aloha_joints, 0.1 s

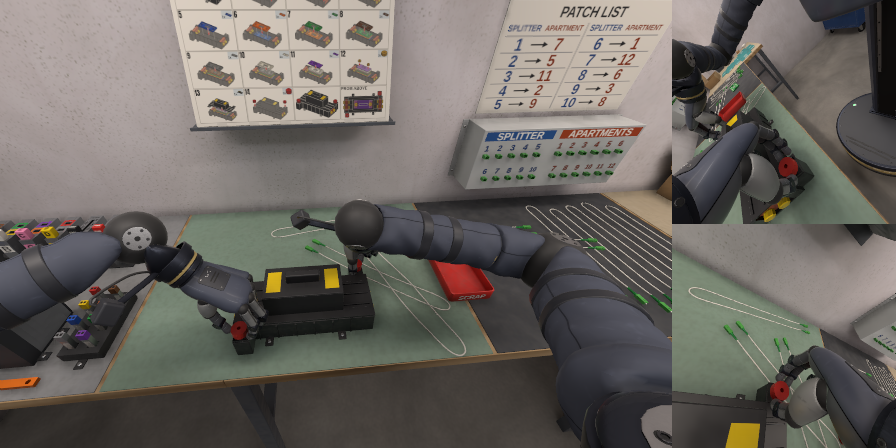R joints 65 46 -67 121 40 -109 95, 509 -218 71, 1 1 -100, 82 -58 0, 24, tips 15 26 124, 24 66 125, 7 65 125, -10 40 66, -21 39 59. L joints 83 36 -86 102 114 -67 -55, 437 41 72, 0 0 -100, 41 91 0, 28, tips 15 -27 124, 24 -71 125, 6 -69 125, -10 -40 66, -21 -39 59. Torso joints 645. Base. Head -20 39. Camera 131 -30 518, 73 -27 -63, -35 -94 0
[1.456, 0.632, -1.508, 1.777, 1.993, -1.174, -0.953, 0.29, 0.015, -0.027, 0.124, 0.024, -0.071, 0.125, 0.006, -0.069, 0.125, -0.010, -0.040, 0.066, -0.021, -0.039, 0.059, 1.139, 0.806, -1.164, 2.120, 0.693, -1.903, 1.660, 0.25, 0.015, 0.026, 0.124, 0.024, 0.066, 0.125, 0.007, 0.065, 0.125, -0.010, 0.040, 0.066, -0.021, 0.039, 0.059, 0.645, 0.000, 0.000, 0.000, -0.357, 0.675]

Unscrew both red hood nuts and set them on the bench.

[1.459, 0.632, -1.514, 1.784, 1.986, -1.168, -0.940, 0.30, 0.015, -0.028, 0.124, 0.024, -0.070, 0.125, 0.006, -0.068, 0.125, -0.010, -0.040, 0.065, -0.021, -0.039, 0.059, 1.166, 0.812, -1.195, 2.119, 0.711, -1.899, 1.666, 0.23, 0.015, 0.029, 0.124, 0.024, 0.064, 0.125, 0.007, 0.064, 0.125, -0.010, 0.040, 0.066, -0.021, 0.039, 0.059, 0.646, 0.000, 0.000, 0.001, -0.356, 0.675]
